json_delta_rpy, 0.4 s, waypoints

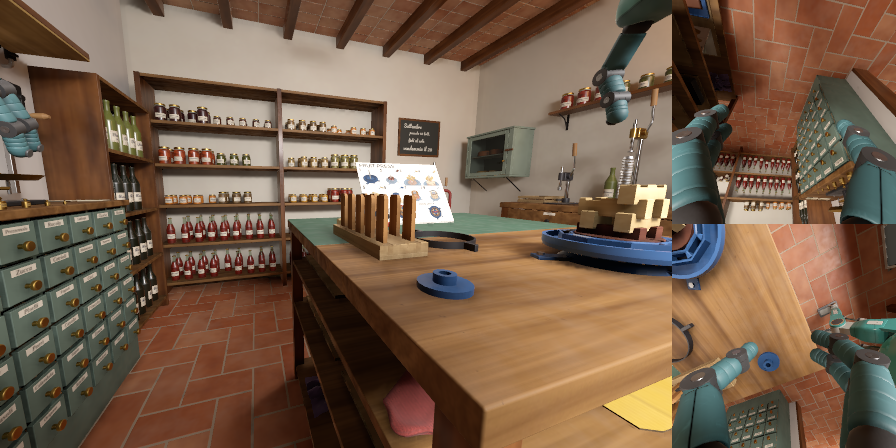R 378 -419 245, 0 -1 -100, -95 31 0, 58, tips 0 -38 146, 12 37 147, -12 37 147. L 526 308 202, 36 7 -93, -18 98 0, 119, tips 0 68 145, 12 -68 147, -12 -67 147. Base. Head -14 8. Camera 188 -22 150, 96 -24 -14, -24 -97 0

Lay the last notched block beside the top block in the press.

{"right": {"position": {"x": -0.2, "y": 0.4, "z": -0.2}, "rotation": {"roll": 0.3, "pitch": 0.0, "yaw": -0.8}, "grip": 0.47, "thumb": {"thumb_x": 0.0, "thumb_y": -0.3, "thumb_z": 0.0}, "index": {"index_x": 0.0, "index_y": 0.5, "index_z": 0.0}, "middle": {"middle_x": 0.0, "middle_y": 0.5, "middle_z": 0.0}}, "left": {"position": {"x": -0.4, "y": 0.1, "z": 0.2}, "rotation": {"roll": 0.4, "pitch": 0.1, "yaw": -0.3}, "thumb": {"thumb_x": 0.0, "thumb_y": 0.6, "thumb_z": 0.0}, "index": {"index_x": 0.0, "index_y": 0.1, "index_z": 0.1}, "middle": {"middle_x": 0.0, "middle_y": -0.1, "middle_z": 0.0}}, "base": {"forward": 46.8, "left": 60.7, "turn_left": -15.1}}
